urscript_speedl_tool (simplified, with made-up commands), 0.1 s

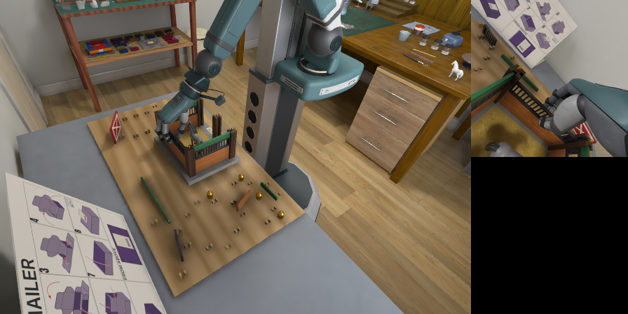R -155 547 628, -9 100 2, -81 -7 -59, 14, tips 15 32 124, 24 61 126, 6 62 126. Base. Camera 653, 4 70 71, 100 -6 0

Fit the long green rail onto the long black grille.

speedl(in_tool([0.002, 0.007, -0.109, 0.00, 0.00, 0.00]), a=5)
rq_move(218)
set_thumb([0.000, 0.000, 0.000])
set_index([0.000, 0.000, 0.000])
set_middle([0.000, 0.000, 0.000])
set_base([0.000, 0.000, 0.00])
